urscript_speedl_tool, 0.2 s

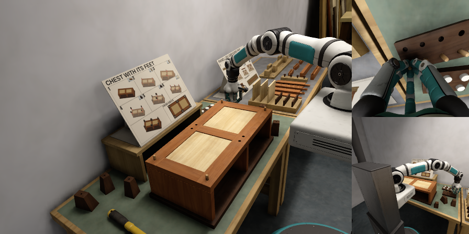R 277 673 1405, 0 100 0, -96 0 30, 6, tips 0 -12 147, 10 -3 148, 6 8 147, -7 9 148, -12 -4 147. Base. Camera 1457, -5 46 89, 99 11 0

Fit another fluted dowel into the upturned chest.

speedl(in_tool([0.000, 0.000, 0.000, 0.00, 0.00, 0.00]), a=5)
rq_move(255)
set_thumb([0.000, 0.029, -0.021])
set_index([-0.046, 0.015, -0.033])
set_middle([-0.025, -0.035, -0.032])
set_ring([0.025, -0.036, -0.030])
set_little([0.041, 0.015, -0.032])
set_base([0.000, 0.000, 0.00])
